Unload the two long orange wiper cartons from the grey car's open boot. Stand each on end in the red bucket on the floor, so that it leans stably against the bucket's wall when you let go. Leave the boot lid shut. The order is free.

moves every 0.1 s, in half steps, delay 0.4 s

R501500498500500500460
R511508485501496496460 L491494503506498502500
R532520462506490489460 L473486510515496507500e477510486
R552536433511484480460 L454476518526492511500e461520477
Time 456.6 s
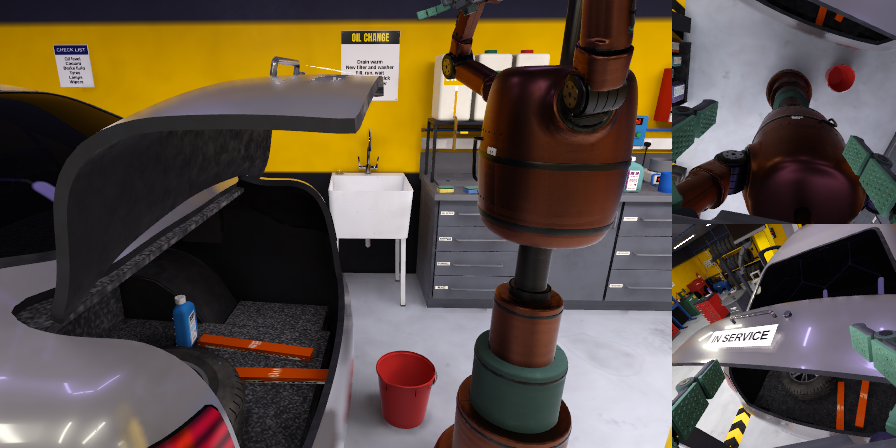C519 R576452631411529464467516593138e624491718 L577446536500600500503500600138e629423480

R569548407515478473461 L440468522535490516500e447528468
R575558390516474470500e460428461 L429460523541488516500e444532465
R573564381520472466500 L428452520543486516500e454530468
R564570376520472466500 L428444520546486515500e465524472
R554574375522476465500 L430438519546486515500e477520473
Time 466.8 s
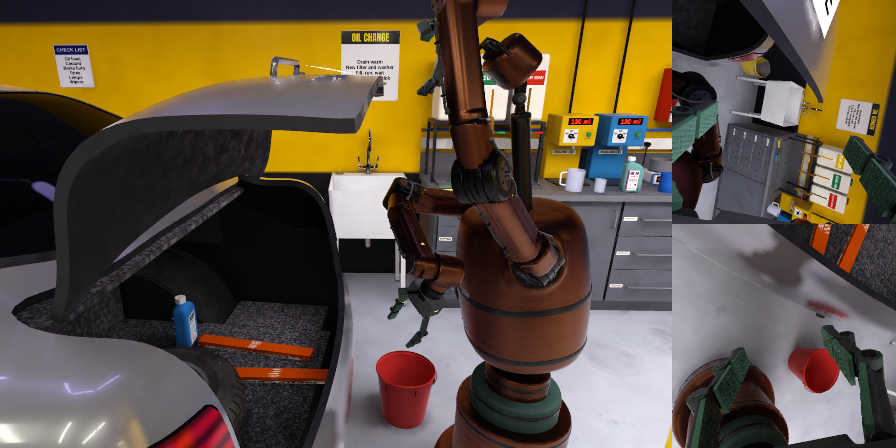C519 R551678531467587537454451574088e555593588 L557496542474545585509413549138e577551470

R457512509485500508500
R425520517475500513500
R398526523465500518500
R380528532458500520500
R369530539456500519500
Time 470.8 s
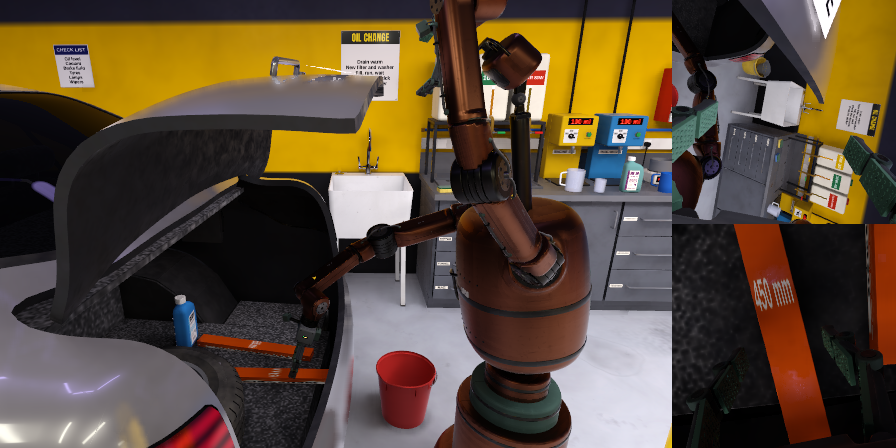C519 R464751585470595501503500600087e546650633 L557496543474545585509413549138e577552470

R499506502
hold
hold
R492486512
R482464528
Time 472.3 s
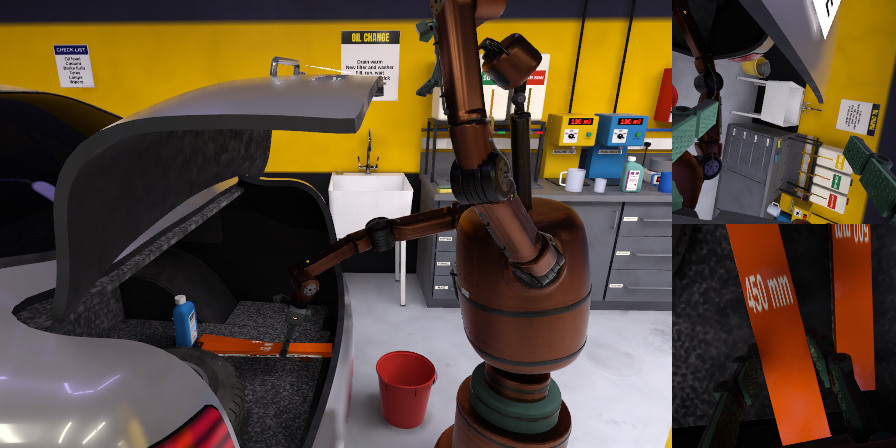C519 R453733598468595501501500600053e544640641 L557496543474545585509413549138e577552470

hold
hold
R493470515504490506500
R484440528511480512500
R479406539516468516500
R482388542518462516500
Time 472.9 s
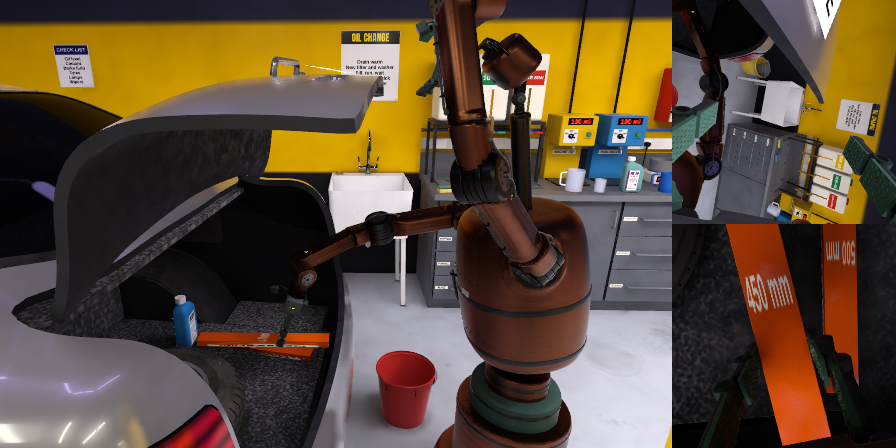C519 R452728600468595501500499600053e543638643 L557496543474545585509413549138e577552470

R489384540520458517500
R498386537520456517500
R515390532520454515500
R528394528521452513500
R547400524520452509500
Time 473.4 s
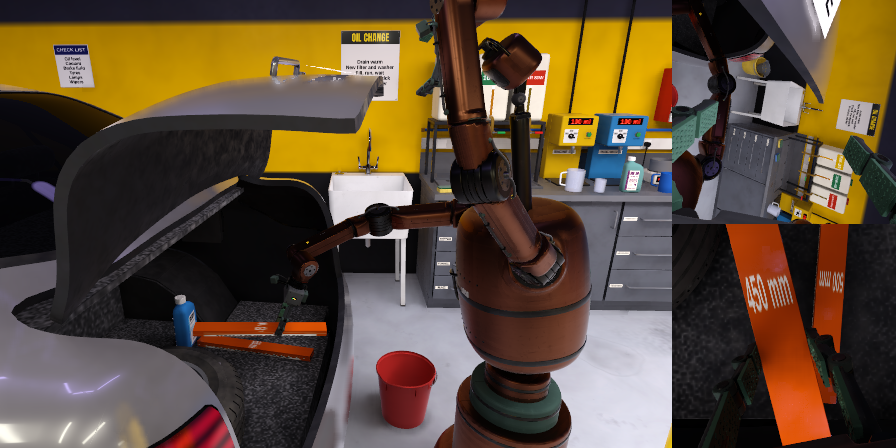C519 R449715606460592503484490598053e543627653 L557496543474545585509413549138e577552470

R560406522519452506500e537424578
R580412518518452504500
R597420520518450502500
R616428518517450499500
R629436518516450497500
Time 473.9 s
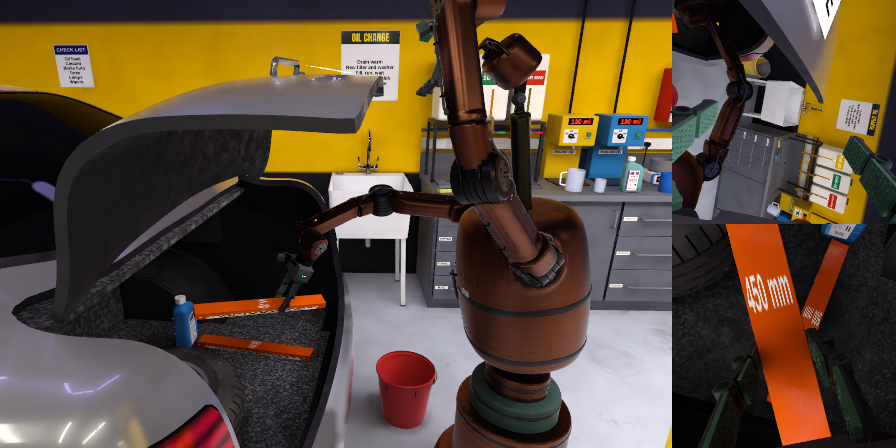C519 R453694611451587501456475586053e549612669 L557496543474545585509413549138e577552470

R640446517515450492500
R646450517515452492500
R650456518514452490500e577458574
R654462519515454488500e578460568
R655470522515454486500e578466564
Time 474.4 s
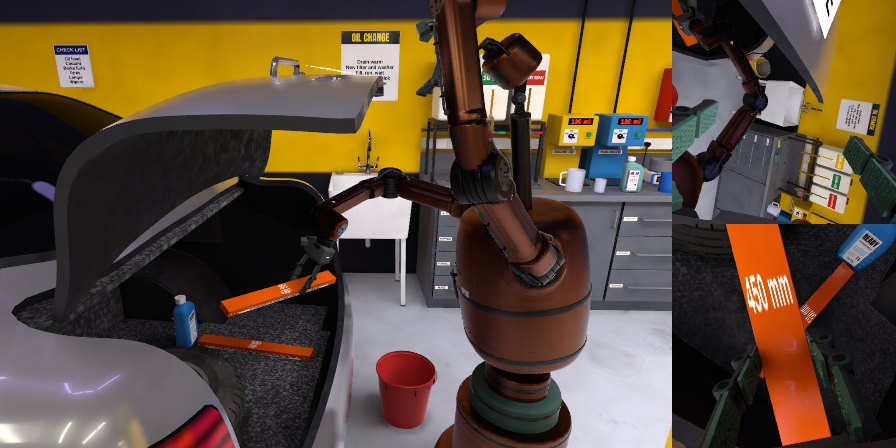C519 R473680615450587494431465563053e560600686 L557496543474545585509413549138e577552469

R657478523516456484500e575476559 L502500501
R657488529516458482500e577476555
R653496534519460481500
R647514545522462478500
R638534554527466475500
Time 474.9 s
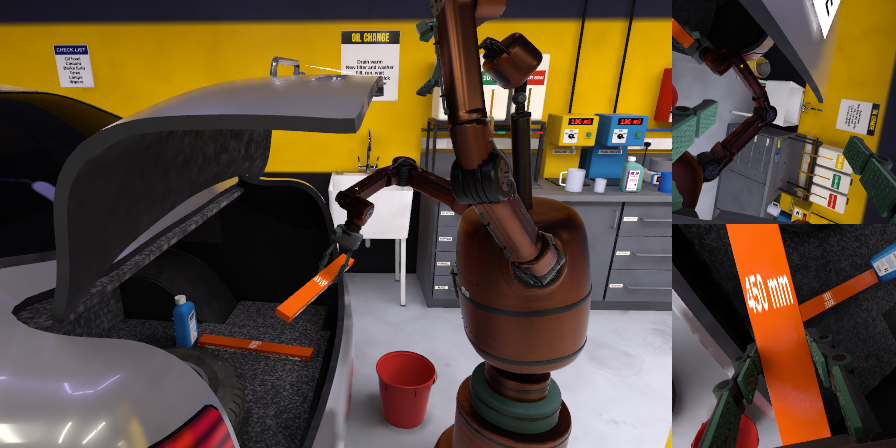C519 R502672619458590489413464534053e575593700 L557496543474545585509413549138e577552469

R616560568534474473500
R596582580540482473500
R576598588546488475500
R561608594547494478500e460522480
R554612598549496480500
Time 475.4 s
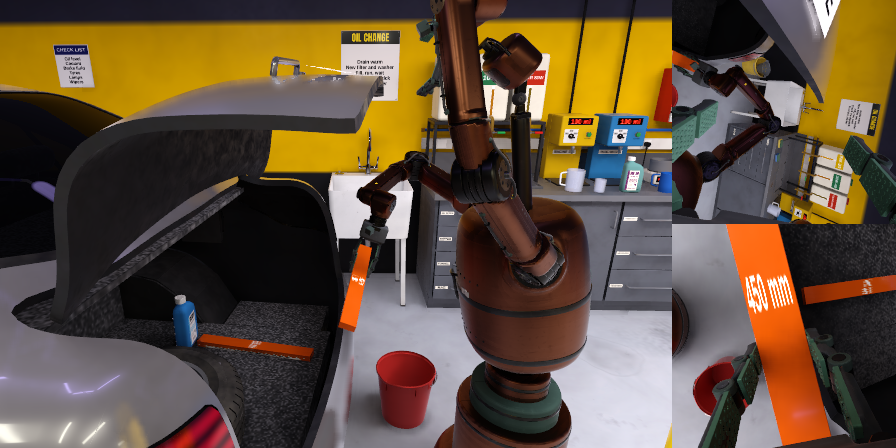C519 R530674627472596493404473506053e587591707 L557496543474545585509413549138e577552470

R549612601548498482500
R547610600547498486500
R547612600546500488500
R547610600544500489500
R548610602544500489500
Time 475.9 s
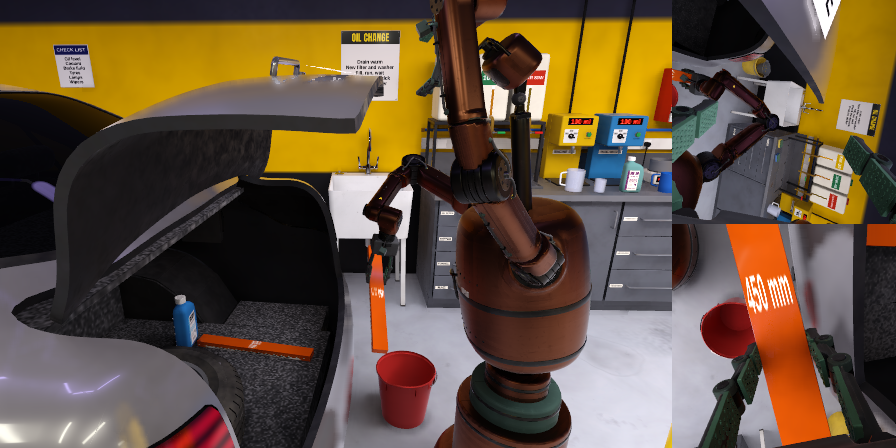C519 R543693644487597521401488493053e580596704 L557496543474545585509413549138e577552470

R548608602541498490500e458572473
R549608601540498492500
R544604595537498496500
R542598588533498496500
R537588578528498497500
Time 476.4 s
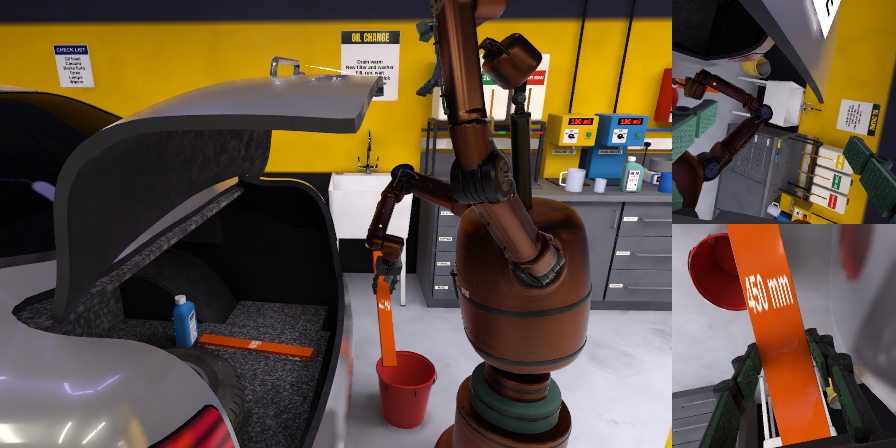C519 R552715664494587549400499491053e571608700 L557496543474545585509413549138e577552470

R534574564524498497500
R522550543515498499500
hold
hold
R504502501
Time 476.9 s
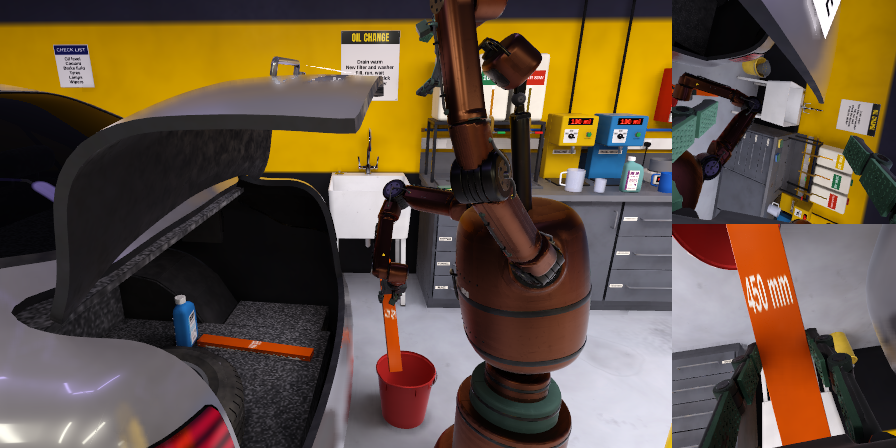C519 R560734681496573568401505490053e566624695 L557496543474545585509413549138e577552470

hold
hold
R509524518506500500500
R516550539513498500500
R527584559521498501500
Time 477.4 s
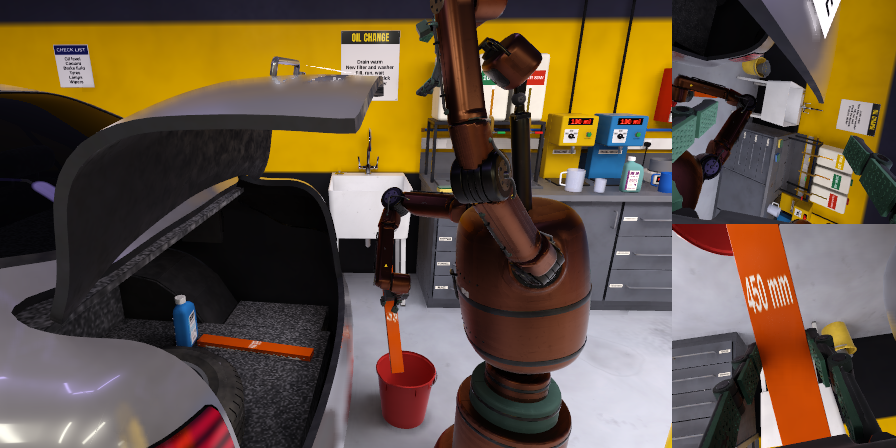C519 R562739686496570572401505489053e565627695 L557496543474545585509413549138e577552470

R530604569522496503500
R532620568523496506500
R531628565521496507500
R529634558518496508500
R528636556516496508500
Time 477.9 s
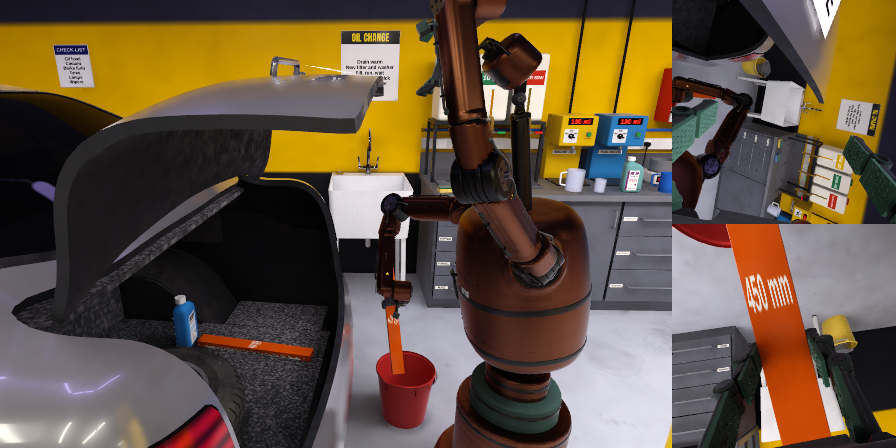C519 R565749693496563578401506489053e565637692 L557496543474545585509413549138e577552470

R527638551514494509500
R527640547510494508500
R528640541506496506500
R528638537503496505500
R526628530
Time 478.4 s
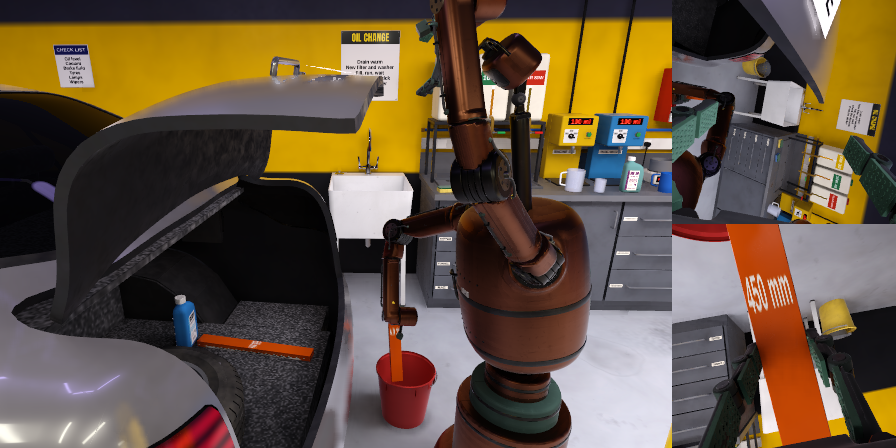C519 R571775705491551586401503488053e569662684 L557496543474545585509413549138e577552470

R522616524
R516600514
R510584508
R506566502
R503548499
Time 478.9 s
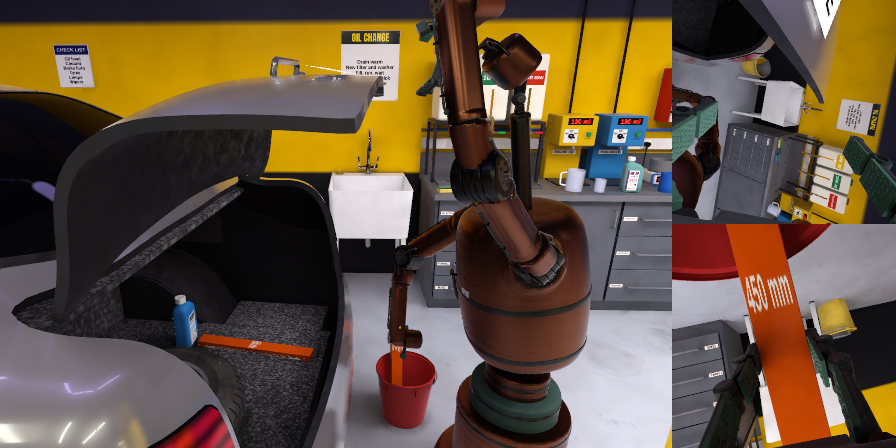C519 R575801712488547588401500486053e580685674 L557496543474545585509413549138e577552470

R501528498
hold
hold
hold
hold
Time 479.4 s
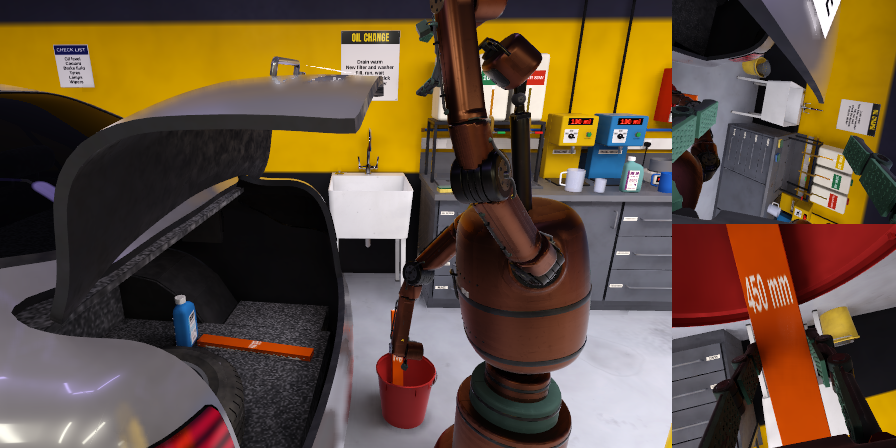C519 R577814713487548587401500486053e588696666 L557496543474545585509413549138e577552470

R500500500500502500521
hold
R500500500
R500500500500500500500
hold
hold
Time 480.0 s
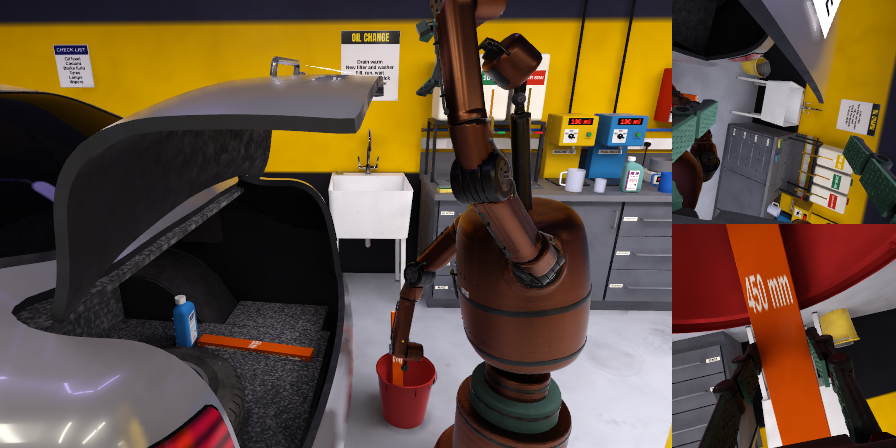C519 R577815713488548587401500486055e588696665 L557496543474545585509413549138e577552470

R501498496500500500514
R506486475
R506472449
R497448425494502504500
R483426412491504509500
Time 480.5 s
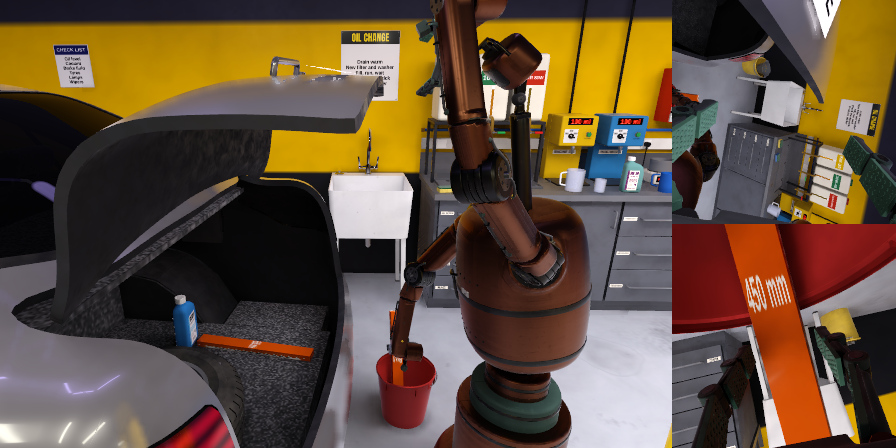C519 R577815713488548587401500486074e588696665 L557496543474545585509413549138e577552470

R466406411482506517500
R454394415476508522500
R446384421472510527500
R440380427470512528500
R439376431468514527500
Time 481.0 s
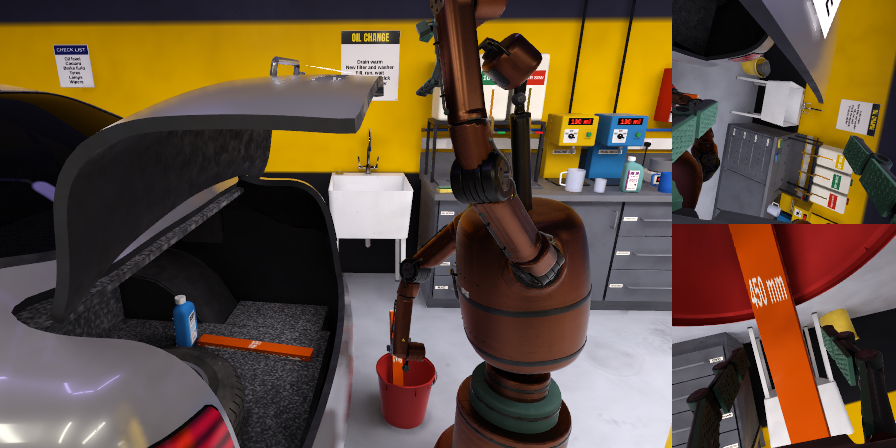C519 R576807702487551585401497487088e579687669 L557496543474545585509413549138e577552470

R437374435467514529500
R439372437467514529500
R440372440467516529500
R440370440465518528500
R442370441465520528500
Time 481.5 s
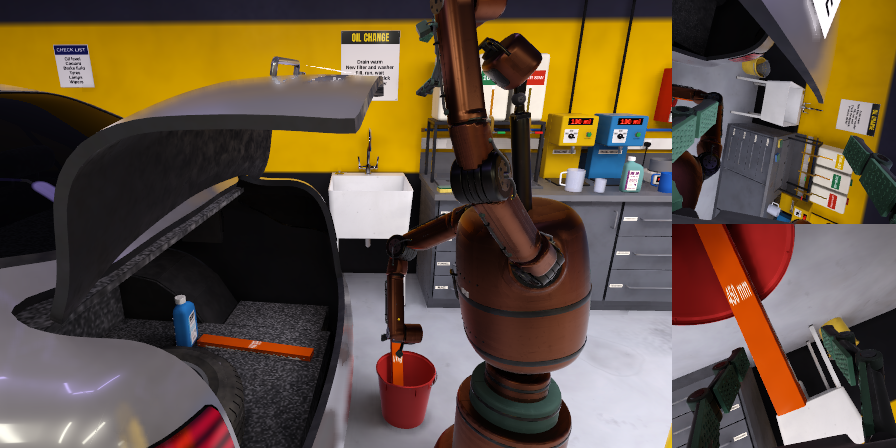C519 R566785687483564575402478496088e568664682 L557496543474545585509413549138e577552470

R442368439466520527500e506388551
R444368439468522527500e509392543
R444368439468522525500
R447368438466524525500
R447368438466526525500
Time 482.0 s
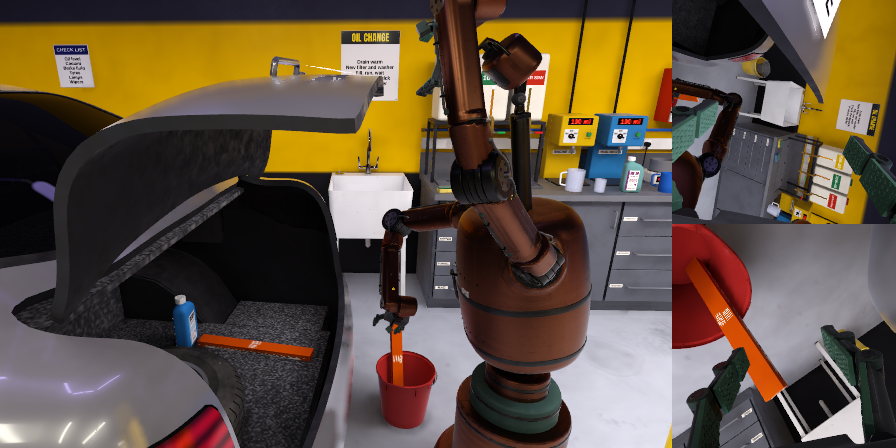C519 R555761675477576560409461514088e567642693 L557496543474545585509413549138e577552470

R449368437467528523500
R449368437467528523500
R450368435467530523500e522426518
R448370434467530523500e519430513
R448372434467532523500e516434509
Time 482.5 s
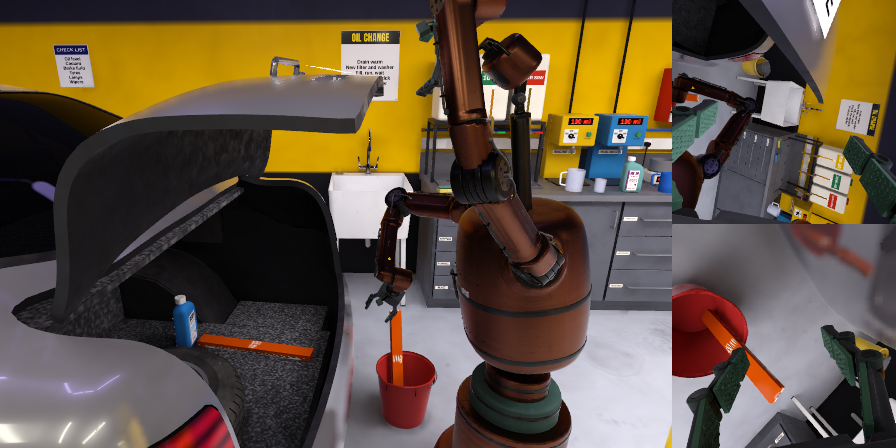C519 R544735663472584547420453537088e571624701 L557496543474545585509413549138e577552470

R444378435467532523500
R441386438465532524500
R431398441464530526500
R422412444466530527500
R410428449466530527500
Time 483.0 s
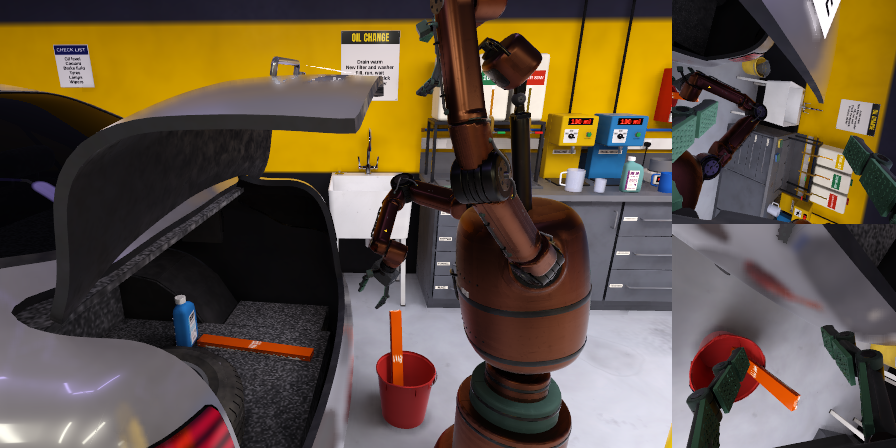C519 R535710651467588534437453562088e575610703 L557496543474545585509413549138e577552470

R400446452466530527500
R389466455466532527500e477506482
R382488456466532525500e468520475
R375514458468532525500e458534467
R372538460469532523500e451550458
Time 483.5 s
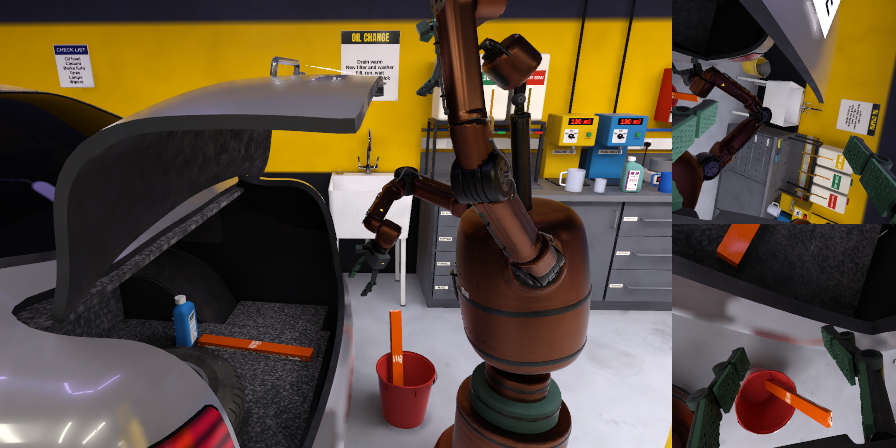C519 R520692640458588521460461583088e575606703 L557496543474545585509413549138e577552470

R373564464472532520500
R376578467475530519500
R381592471476528515500
R389598474478528516500
R394606477481526513500
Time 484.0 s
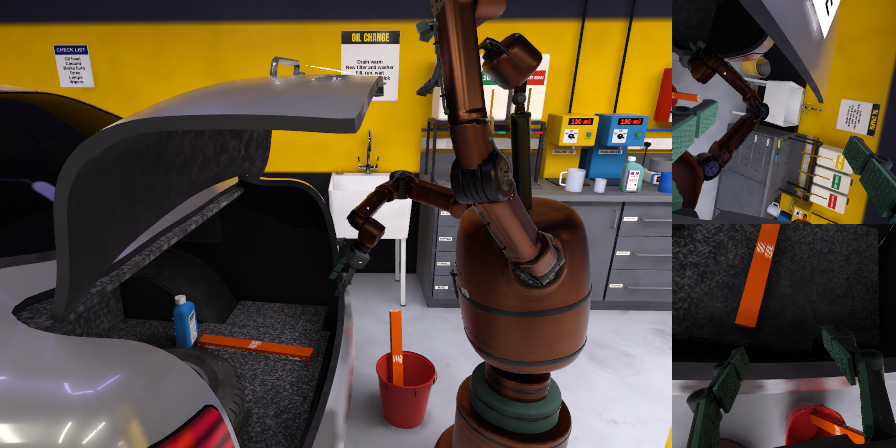C519 R497693631448585513485476596088e567613696 L557496543474545585509413549138e577552470

R397612480484526511500e458586429
R403616482486524510500e462584424
R406616486488522511500
R417614489491518509500
R426608494491514508500
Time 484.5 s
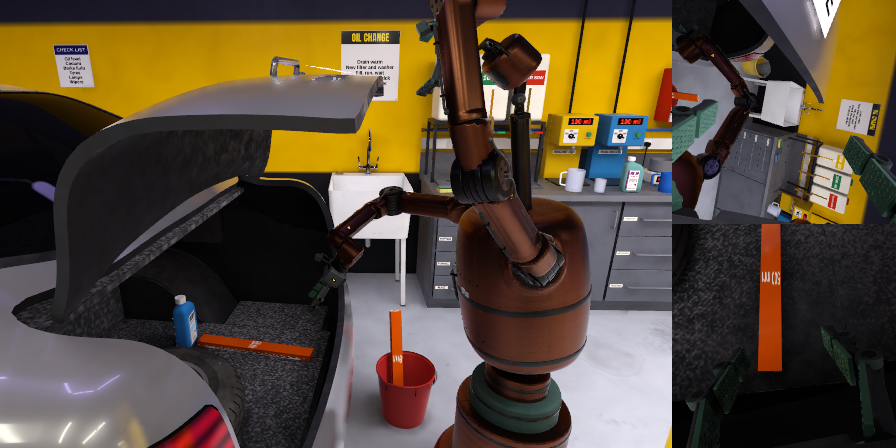C519 R474710626443582511506490599088e558629685 L557496543474545585509413549138e577552470

R437596498494510506500
R449582500496508505500
R468556502
hold
hold
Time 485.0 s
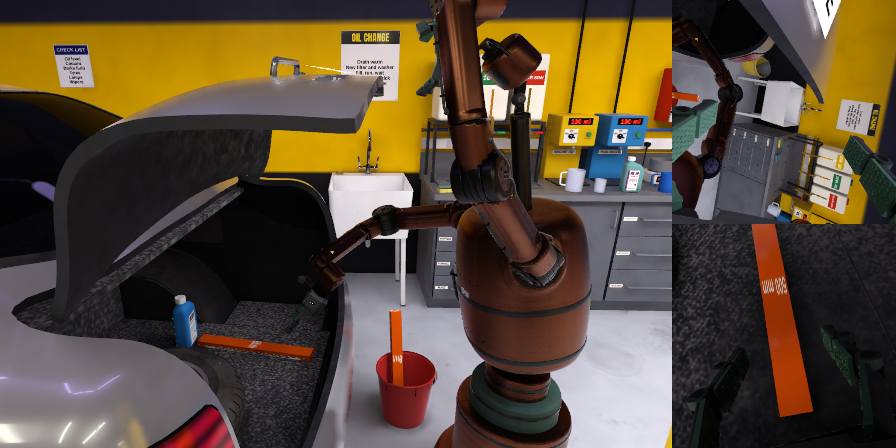C519 R457732623441580513520498598088e552644669 L557496543474545585509413549138e577552470

hold
hold
hold
R482520503
R464540507
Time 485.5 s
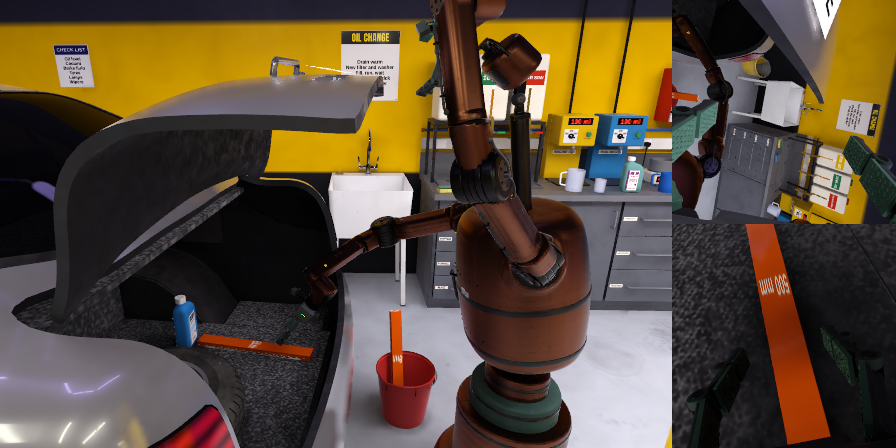C519 R452740624440579514522500597088e551649664 L557496543474545585509413549138e577552470

R449558508
R444562509
R449558508499498502500
R454550510499498502460
R463542509499498502460
